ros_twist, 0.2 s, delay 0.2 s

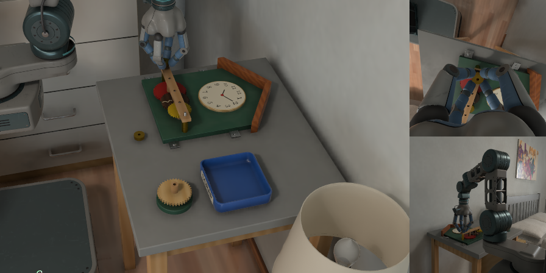R 502 -40 70, 0 0 -100, 88 -47 1, 20, tips 0 -20 157, 20 0 157, 0 20 158, -20 0 157. Base. Camera 256 -1266 937, 21 71 -67, 97 -25 4

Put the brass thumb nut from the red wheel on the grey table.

twist: {linear: {x: 0.000, y: 0.000, z: 0.000}, angular: {x: -0.02, y: 0.02, z: 2.24}}
gripper: {position: 0.006}
thumb: {thumb_x: 0.000, thumb_y: 0.000, thumb_z: 0.000}
index: {index_x: 0.000, index_y: 0.000, index_z: 0.000}
middle: {middle_x: 0.000, middle_y: 0.000, middle_z: 0.000}
ring: {ring_x: 0.000, ring_y: 0.000, ring_z: 0.000}
cmd_vel: {linear: {x: 0.000, y: 0.000}, angular: {z: 0.00}}
